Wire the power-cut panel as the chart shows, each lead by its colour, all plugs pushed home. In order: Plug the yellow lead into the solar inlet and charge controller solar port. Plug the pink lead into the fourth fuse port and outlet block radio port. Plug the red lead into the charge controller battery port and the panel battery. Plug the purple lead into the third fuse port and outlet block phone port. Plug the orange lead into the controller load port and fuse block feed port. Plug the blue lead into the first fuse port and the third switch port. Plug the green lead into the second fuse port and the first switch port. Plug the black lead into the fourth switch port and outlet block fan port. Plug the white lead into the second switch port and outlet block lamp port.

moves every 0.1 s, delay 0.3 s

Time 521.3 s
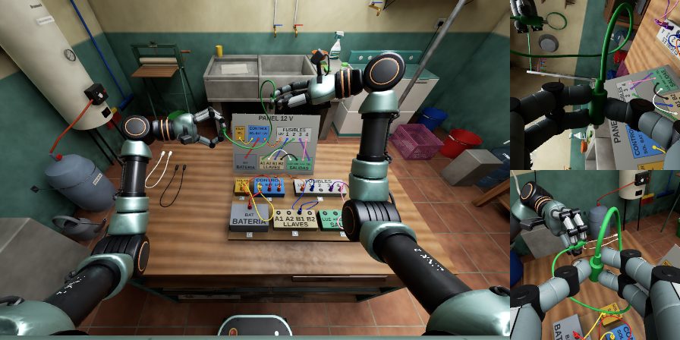C548 R512556364412538529534506594005t500489645i512511646m488510646e563594299 L476591367595515527493595469008t500515629i512490630m488490630e422616277 E500548

R480455490 L514549488464495492500
R481462490500500499500 L513541489470496493500
R486472491500500499500 L511529491478497495500
R493484494 L506516494488498497500
L503505498496499499500
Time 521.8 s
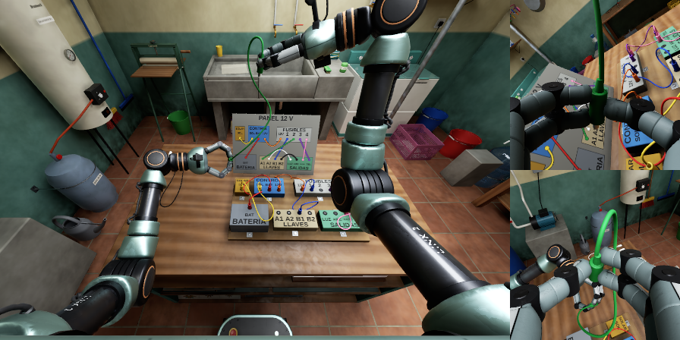C548 R504534361413540529534507594005t500489645i512511646m488510646e554580306 L480616362595517525510560421008t500515629i512490630m488490630e426622269 E500548

hold
hold
hold
hold
hold
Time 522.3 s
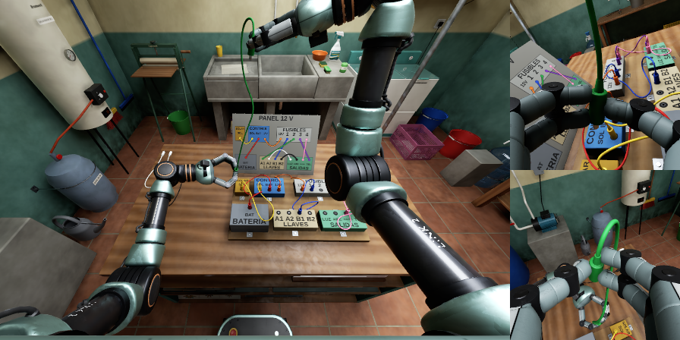C548 R500526360413541529534507594005t500489645i512511646m488510646e551574308 L483625360595518525516541410008t500515629i512490630m488490630e429624267 E500548

L501498499
hold
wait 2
R500499498 Lt500488493i500509495m500509495
Lt500496504i500502504m500503502
Lt500517517i500478517m500478517
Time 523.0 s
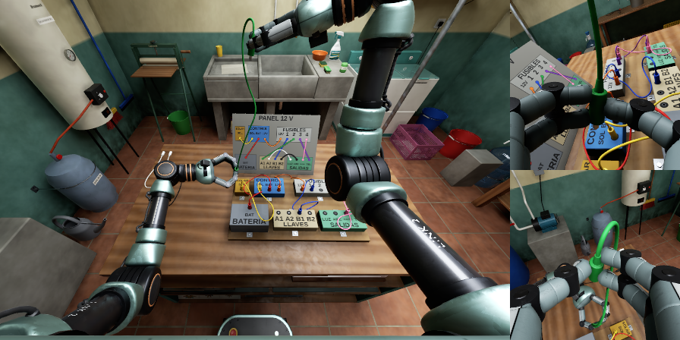C548 R500526360413540529534506594005t500489645i512511646m488510646e551574308 L483625360595518525515542410008t500515629i512490630m488490630e429624267 E500548

Lt500546519i500456519m500456519
Lt500558511i500446513m500444513
Lt500544501i500453501m500457502
Lt500523496
Lt500508497m500487497
hold
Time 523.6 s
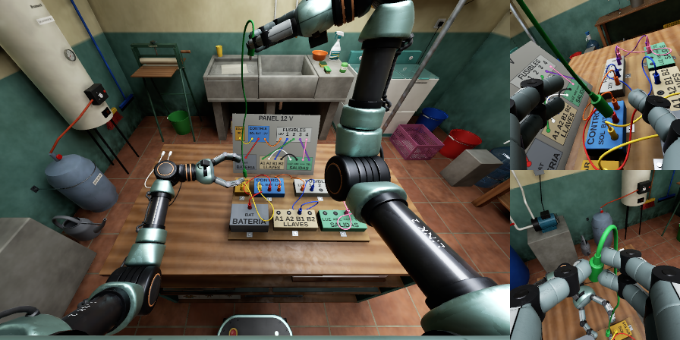C548 R500526360413540529534506594005t500489645i512511646m488510646e551574308 L483625360595518525515542410081t500552650i512454650m488453650e429624267 E500548

Lt500498500i500501500m500500499
L493500496496499498500t500489500i500511500m500511500
L483500493492498495500t500488500i500512500
L473500490488497492500t500489499i500511499m500511499
L467500487486496489500t500492499i500510499m500510499
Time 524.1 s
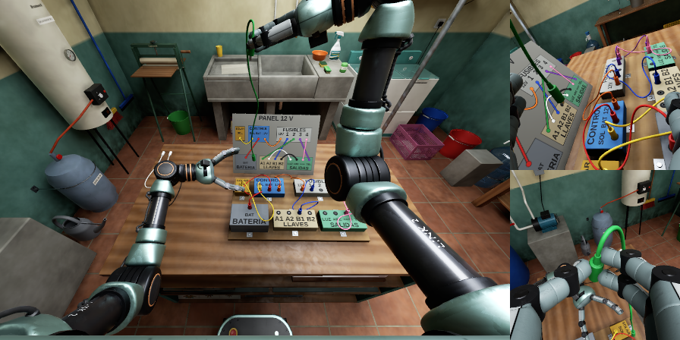C548 R499526360413540529534506594005t500489645i512512646m488510646e551574308 L483625360595518525515542410126t500574646i512427647m488427647e429624267 E500548

L464499485484496488500t500494500i500511500m500511500
L464497485484496488500t500495500i500512500m500512500
L471496488486497491500t500495500i500512500m500512500
L479496491490498493500t500493500i500512500m500512500
L490497495495499496500t500492500i500512500m500512500
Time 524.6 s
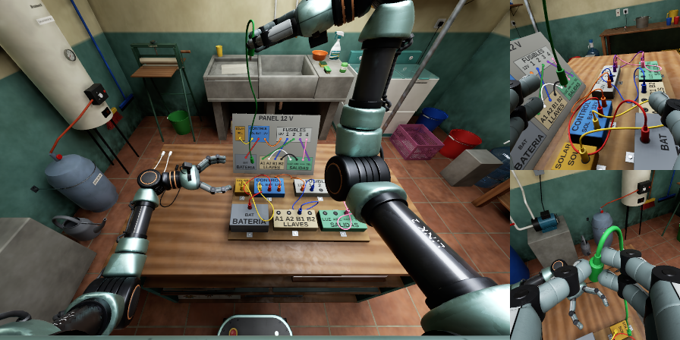C548 R500526359413540529534506594005t500489645i512512646m488510646e551574308 L468625355596508527526514405094t500558646i512446647m488446647e414624258 E500548

L497499498t500491500i500512500m500512500
Lt500491500i500512500m500512500
L501498499500500500500t500491500i500512500m500512500
R501499498 Lt500491500i500511500m500511500
Lt500489500i500505500m500505500
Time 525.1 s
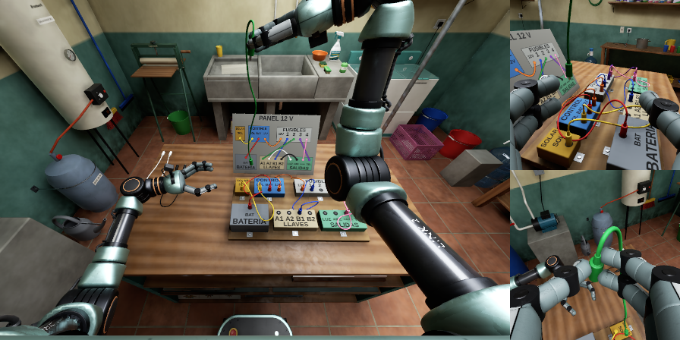C548 R500526360413541529534506594005t500489645i512512646m488510646e551574308 L459624352596503529529500404067t500548646i512464647m488464647e409623255 E500548

Lt500488500i500504500m500504500
Lt500488500
Lt500498500i500503500m500503500
Lt500493498i500508498m500508498
L501499499t500499500i500501500m500501500
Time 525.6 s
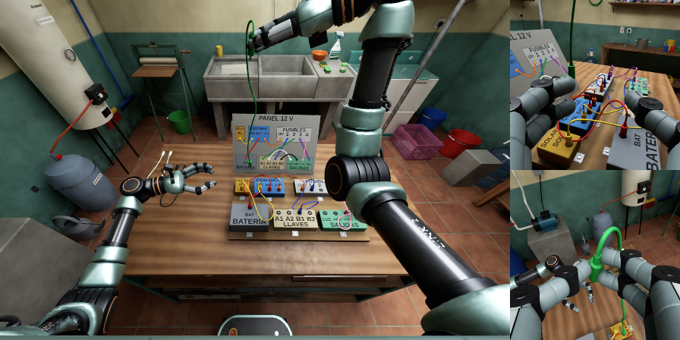C548 R500526360413541529534506594005t500489645i512511646m488510646e551574308 L460623352596503529529500404043t500534646i512474647m488474647e409623255 E500548

Lt500491498i500504499m500504499
Lt500498501i500496501m500496501
hold
hold
hold
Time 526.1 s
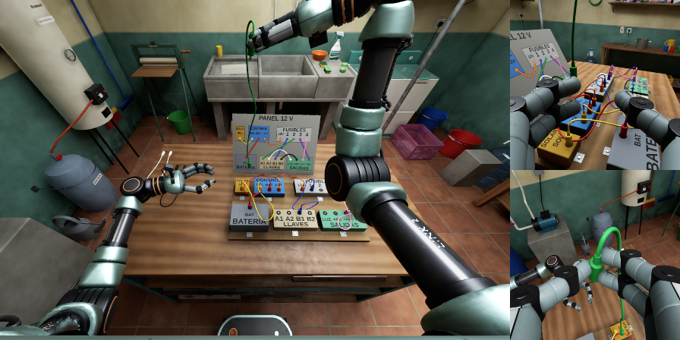C548 R500526360413541529534506594005t500489645i512511646m488510646e551574308 L460624352596503529529500404030t500526645i512479646m488479646e409623255 E500548

hold
hold
hold
hold
hold
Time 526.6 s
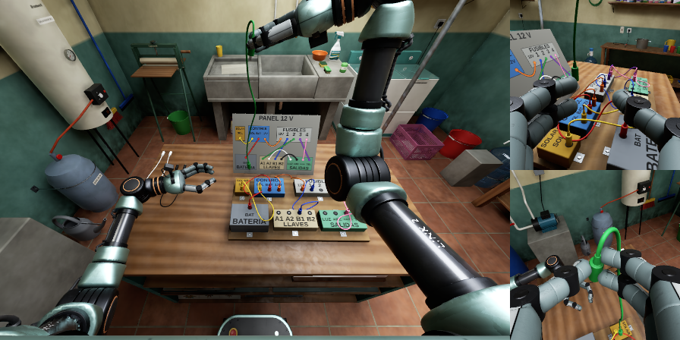C548 R500526360413541529534506594005t500489645i512511646m488510646e551574308 L460623352596503529529500404032t500525646i512476647m488476647e409623255 E500548

hold
hold
hold
hold
hold
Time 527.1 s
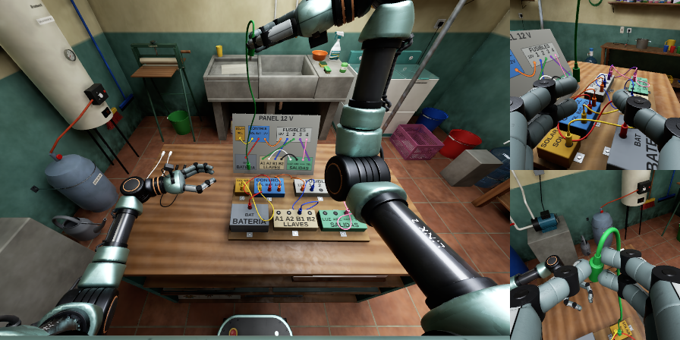C548 R500526360413541529534506594005t500489645i512511646m488510646e551574308 L460623352596503529529500404032t500525646i512476647m488476647e409623255 E500548

hold
hold
hold
hold
L507505510501499498500
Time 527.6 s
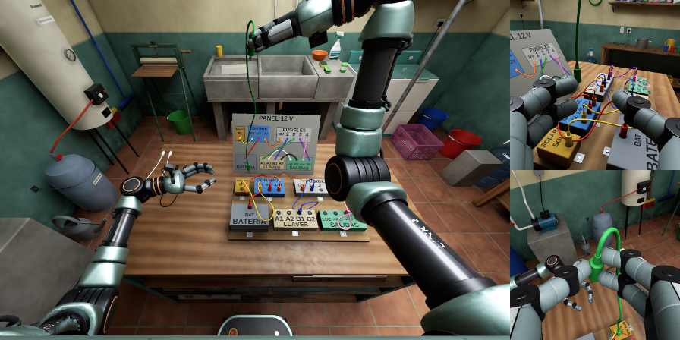C548 R500526360413541529534506594005t500489645i512511646m488510646e551574308 L460623352596503529529500404032t500525646i512476647m488476647e409623255 E500548

L516512522502498496500
L530517529502498495500
L541517531502498495500
L549513527502500496500
L551508520502501497500
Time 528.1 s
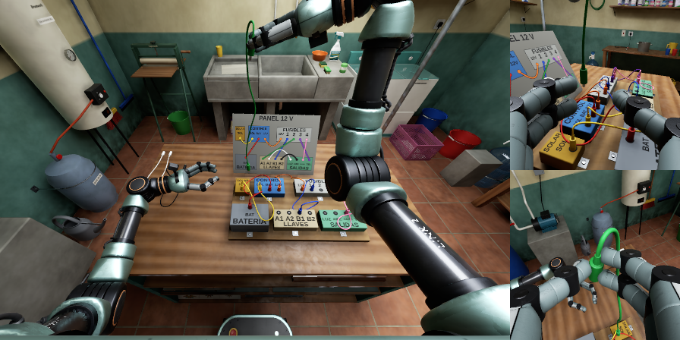C548 R500526360413541529534506594005t500489645i512511646m488510646e551574308 L464627359595499531531500405032t500525646i512476647m488476647e419623263 E500548

L543503513501501498500
L529500507
L515498502
hold
hold
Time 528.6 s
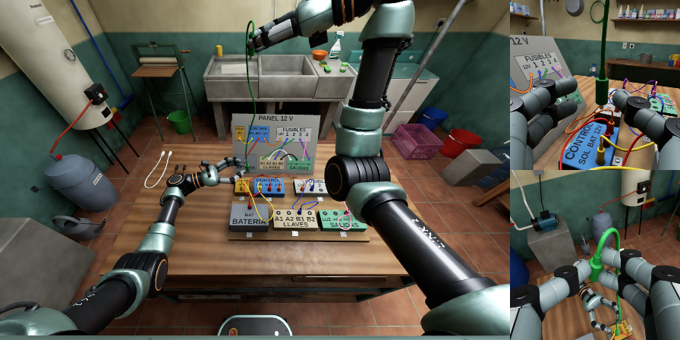C548 R500526359413540529534506594005t500489645i512511646m488510646e550574308 L487632370595491530530501405032t500525646i512476647m488476647e435619275 E500548

hold
hold
L500499499
hold
hold
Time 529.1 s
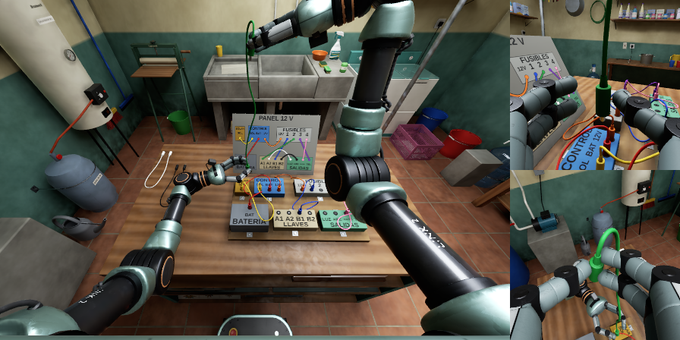C548 R500526359413540529534506594005t500489645i512511646m488510646e551574308 L490632371595492530530500405032t500525646i512476647m488476647e436620275 E500548

hold
hold
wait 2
L499496496498502505500
L497493493495504511500
L493490492492503517500
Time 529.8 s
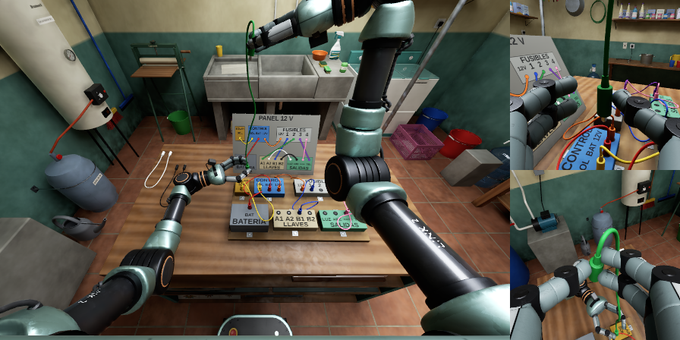C548 R500526359413540529534506594005t500489645i512511646m488510646e551574308 L490632371595492530530500405032t500525646i512476647m488476647e436620275 E500548

L489489492491501520500
L489490494493499518500
L491494496495498512500
L495496498497498506500
L498498499
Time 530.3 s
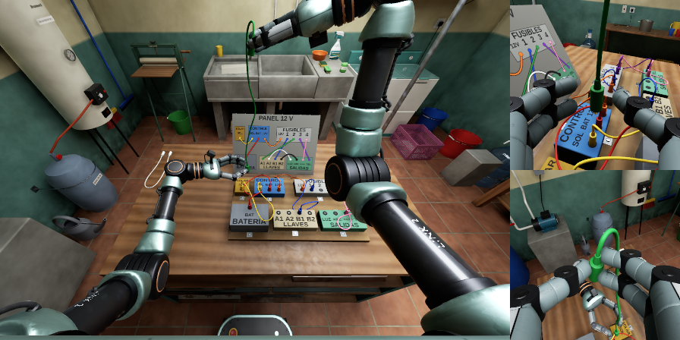C548 R500526359413540529534506594005t500489645i512511646m488510646e551574308 L486629368594522527528497404032t500525646i512476647m488476647e433621273 E500548

hold
hold
hold
hold
hold
hold
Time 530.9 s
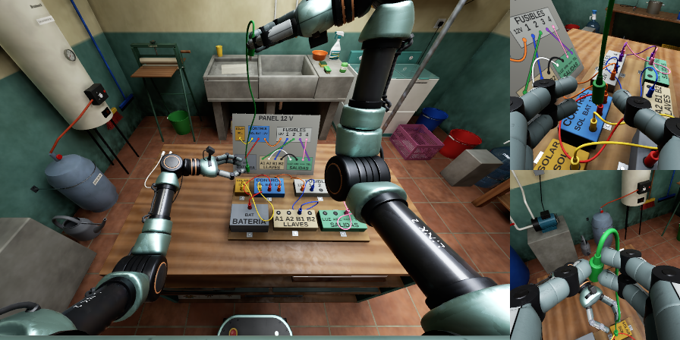C548 R500526359413540529534506594005t500489645i512511646m488510646e551574308 L484629368592528528530495405032t500525646i512476647m488476647e432621272 E500548

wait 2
L511501501499500504500t500499500
L520503502497500507500t500496498i500503499m500503499
L517502502498500506500t500496500i500503500m500503500
Lt500495500i500505500m500505500
hold
Lt500495500i500505500m500505500
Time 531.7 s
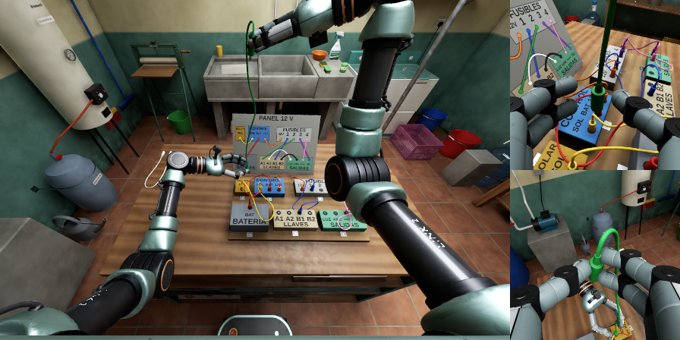C548 R500526359413541529534506594005t500489645i512511646m488510646e551574308 L489630369590534527530495405029t500523645i512477646m488477646e436621274 E500548

Lt500495500i500505500m500505500
Lt500495500i500505500m500505500
Lt500495500i500505500m500505500
Lt500495500i500505500m500505500
Lt500495500i500505500m500505500
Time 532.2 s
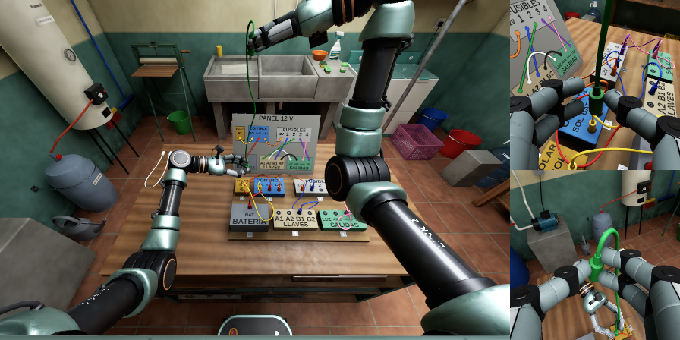C548 R500526359413541529534506594005t500489645i512511646m488510646e551574308 L490630369590535527530495405015t500516645i512484647m488484647e438620274 E500548

Lt500499500i500505500m500501500
Lt500497499i500502499m500502499
Lt500493497i500504498m500505498
Lt500489495i500506497m500508497
Lt500488495i500507497m500509497
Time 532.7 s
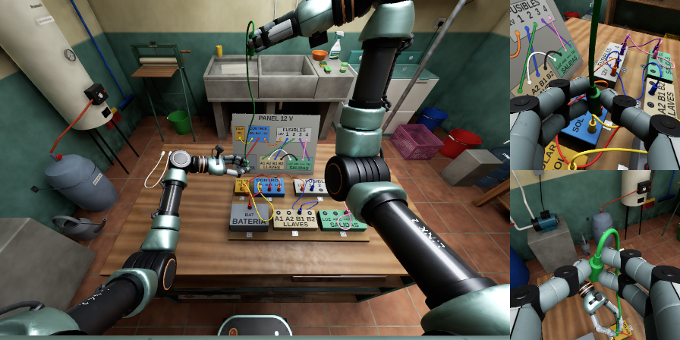C548 R500526359413540529534506594005t500489645i512511646m488510646e551574308 L490630369590535527530495405009t500513646i512488647m488487647e437620274 E500548

Li500508497
hold
hold
R507509505t500515493i500489496m500489496 L497496500t500484493i500512495m500513495
R515521513t500518491i500486494m500487494 L492493503t500482491i500514494m500515494
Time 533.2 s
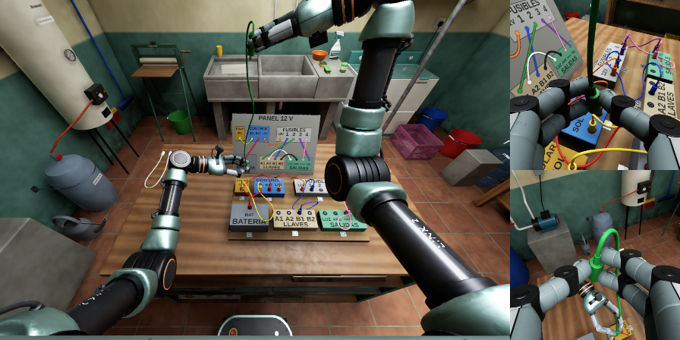C548 R500526359413540529534506594005t500489645i512511646m488510646e551574308 L490630369590535527530495405006t500511645i512488646m488488647e437620274 E500548

R521533521499502500500 L489490506500499501500t500482491i500515494
R524541526499503500500m500487494 L488487507
R524544527499506500500 L487486507500497503500t500482491
R523545526499508500500 L488485508500495504500
R521545524499510499500 L491484508501493505500
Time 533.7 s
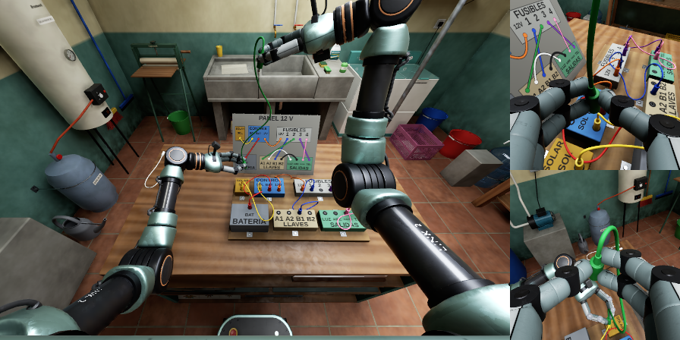C548 R506537366414541530536507593004t500489645i512511646m488509646e555579307 L486627371589536527531496405005t500510645i512489646m488488647e435619276 E500548

R520546523499512499500 L494483508501491506500
R518547522499513498500 L497484508501490505500
R517548521499515497500 L499486507501489505500
R517548520500517496500 L500486506502489504500
R518549518500519496500 L499485505503489503500
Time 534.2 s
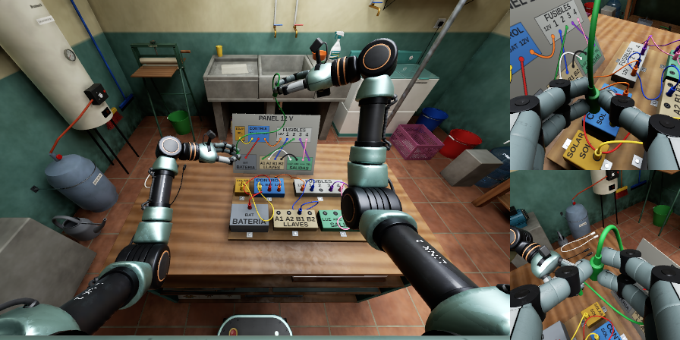C548 R518562381420542543551509585004t500490645i512511646m488509646e563592300 L481620376582543538542499409005t500510645i512489646m488488647e433618278 E500548

R519548516501520495500 L498485503503488502500
R520549514503522494500 L498484502503488502500
R523547509505526493500 L497483502504488501500
R525543505507529492500 L496483502504489501500
R521529500507524493500 L496487500503491500500
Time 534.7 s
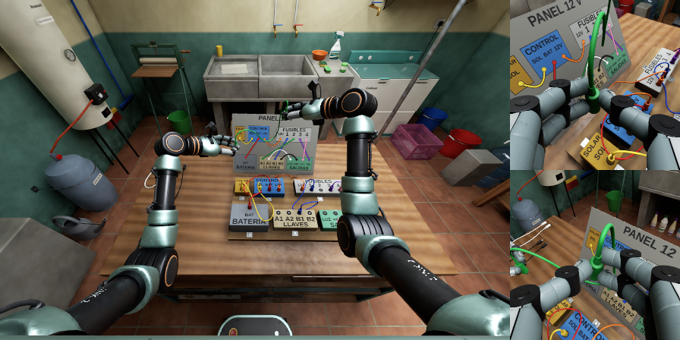C548 R528589392442548566576504564004t500490645i512511646m488509646e562606290 L480612380569546556560506420005t500510645i512489646m488488647e438619275 E500548

R515517497506517495500 L497490500502494500500
R508506497503509497500 L499495500501497500500
R503501499501503499500
hold
R500499499
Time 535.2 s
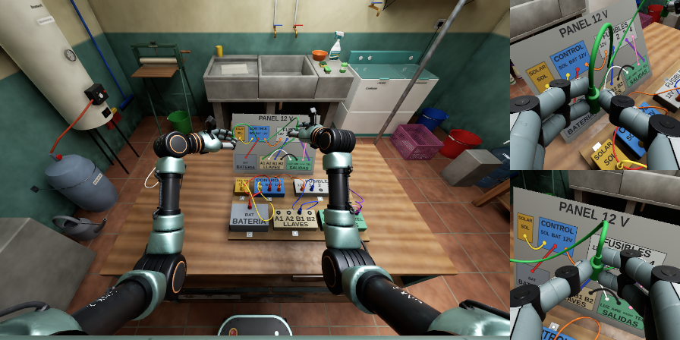C548 R540606395478544587595490530004t500490644i512511646m488509646e553619275 L478606382559543568572510431005t500510645i512489646m488488647e443621273 E500548

hold
hold
hold
hold
hold
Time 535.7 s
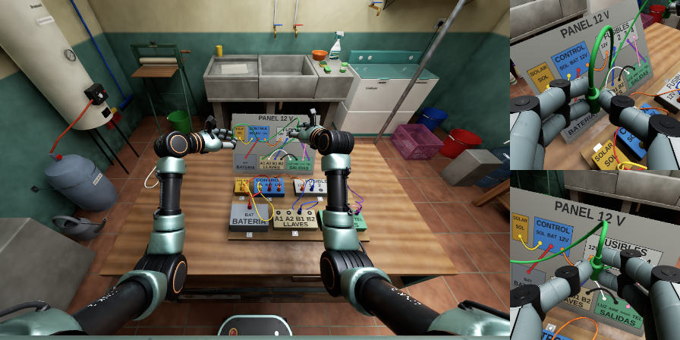C548 R540606395479544587595489529004t500490644i512511646m488509646e552620274 L478606382559543568572510431005t500510645i512489646m488488647e444621273 E500548

R499498499 B499501496
B495505484
B490510466
R500498497 B485514449
L499497495 B483517441
B483517440
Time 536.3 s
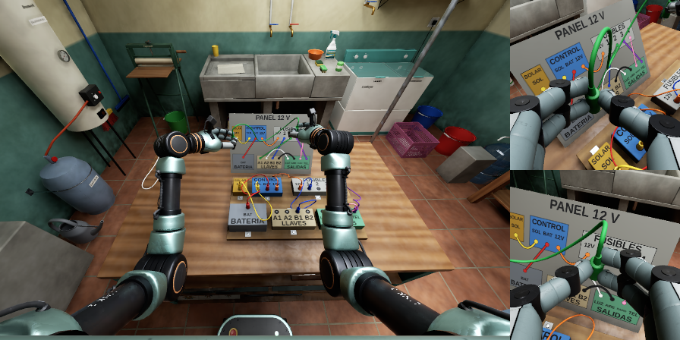C548 R540606394479544587595489529004t500490644i512511646m488509646e551619274 L478606381559543568572510431005t500510645i512489646m488488647e443621272 E500548

B485515448
L499500502 B488511460
B494506480
hold
hold
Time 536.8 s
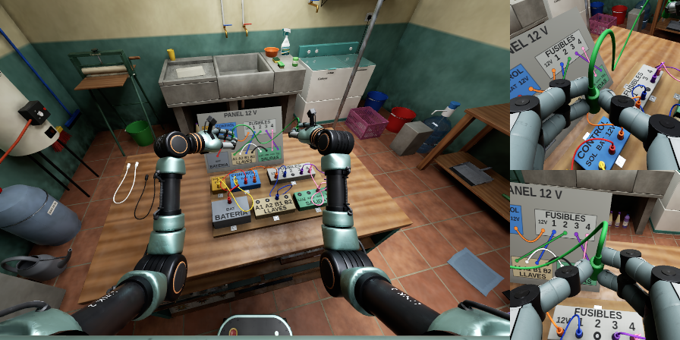C548 R540605395479544587595489529004t500490644i512511646m488509646e551620277 L478606382559543568572510431005t500510645i512489646m488488647e444621274 E500548

hold
hold
hold
hold
hold
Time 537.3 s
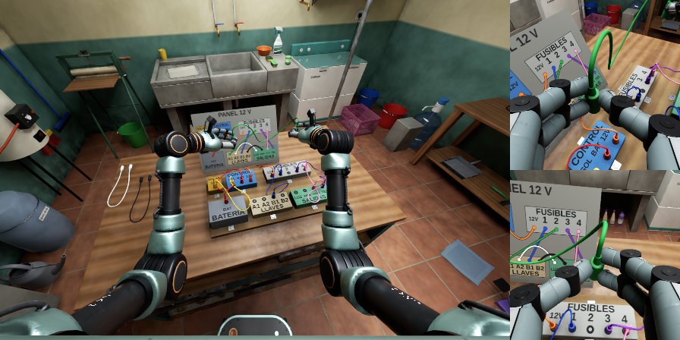C548 R540606395479544587595489529004t500490644i512511646m488509646e551619274 L478606382559543568572510431005t500510645i512489646m488488647e444621272 E500548

hold
hold
hold
hold
hold
